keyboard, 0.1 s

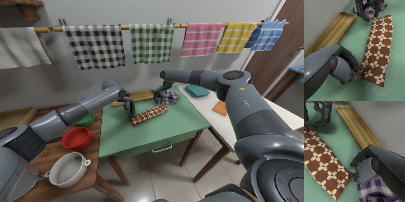R 55 502 587, 5 95 -32, -79 24 57, 19, tips 17 29 124, 25 64 125, 6 65 125, -13 40 67. L -140 497 469, 14 91 -38, -26 -34 -91, 19, tips 17 -29 123, 25 -64 124, 6 -65 124, -13 -40 67. Base. Head -17 40. Camera 1318, 0 64 77, 100 0 0

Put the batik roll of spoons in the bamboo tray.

R> r4 s1 i1 e1 z5 L> r4 i1 q2 j1 z5
